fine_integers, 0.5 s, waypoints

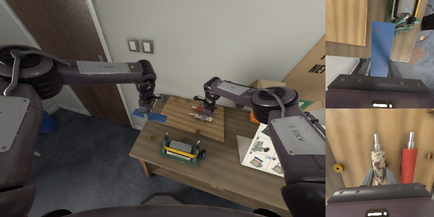R 635 -295 840, 0 0 -100, 94 -35 0, 33. L 542 75 967, 0 0 -100, -95 30 0, 49. Base. Camera 139 -2 1451, 69 0 -73, 0 -100 0
63507,-29501,83972,-25788,-17916,-56,3322,54188,7497,96717,18560,-25331,15,4934,0,0,0

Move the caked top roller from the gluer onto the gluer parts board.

63448,-29435,83125,-25768,-17910,-48,5021,54142,7508,96804,18553,-25327,15,3940,-5,7,2
